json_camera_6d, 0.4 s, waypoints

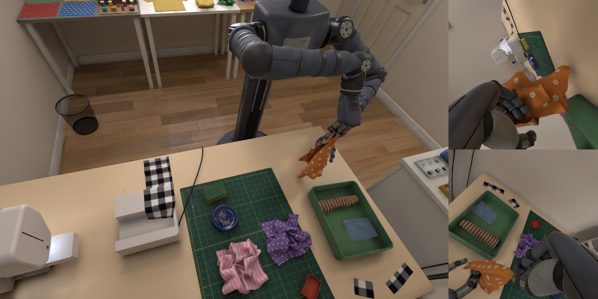R 407 -73 790, -11 47 88, 15 88 -45, 0, tips 16 36 125, 22 50 125, 3 48 125, -12 47 122, -28 49 109. L 452 44 980, -7 93 -36, 100 7 -2, 27, tips 15 -26 124, 21 -68 125, 4 -67 125, -12 -68 122, -28 -70 109. Base. Camera 1677, 8 -58 -81
{"right": {"position": [0.407, -0.073, 0.790], "rotation": [0.982, -0.084, 0.172, 0.154, 0.881, -0.447], "gripper": 0.000, "thumb": [0.016, 0.036, 0.125], "index": [0.022, 0.050, 0.125], "middle": [0.003, 0.048, 0.125], "ring": [-0.012, 0.047, 0.122], "little": [-0.028, 0.049, 0.109]}, "left": {"position": [0.452, 0.044, 0.980], "rotation": [-0.010, 0.359, 0.933, 0.998, 0.069, -0.016], "gripper": 0.027, "thumb": [0.015, -0.026, 0.124], "index": [0.021, -0.068, 0.125], "middle": [0.004, -0.067, 0.125], "ring": [-0.012, -0.068, 0.122], "little": [-0.028, -0.070, 0.109]}, "base": [0.000, 0.000, 0.000]}

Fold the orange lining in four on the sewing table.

{"right": {"position": [0.407, -0.074, 0.790], "rotation": [0.982, -0.084, 0.171, 0.153, 0.881, -0.447], "gripper": 0.000, "thumb": [0.019, 0.068, 0.111], "index": [0.019, 0.032, 0.118], "middle": [0.005, 0.041, 0.121], "ring": [-0.012, 0.049, 0.122], "little": [-0.027, 0.049, 0.109]}, "left": {"position": [0.451, 0.045, 0.981], "rotation": [-0.010, 0.359, 0.933, 0.997, 0.069, -0.016], "gripper": 0.012, "thumb": [0.015, -0.034, 0.124], "index": [0.021, -0.059, 0.125], "middle": [0.004, -0.060, 0.125], "ring": [-0.012, -0.060, 0.122], "little": [-0.028, -0.061, 0.109]}, "base": [0.000, 0.000, 0.001]}
